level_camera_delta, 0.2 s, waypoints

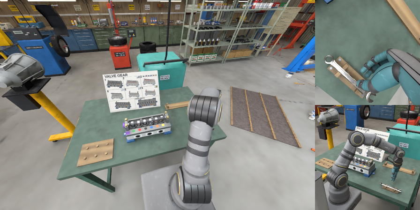R 302 574 422, 13 79 -60, -18 61 77, 15, tips 13 26 105, 20 53 106, 5 53 105. Base. Camera 652, 0 70 72, 100 0 0

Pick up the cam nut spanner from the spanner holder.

R503501501501500500499t500500500i500499500m500499500 B500500500
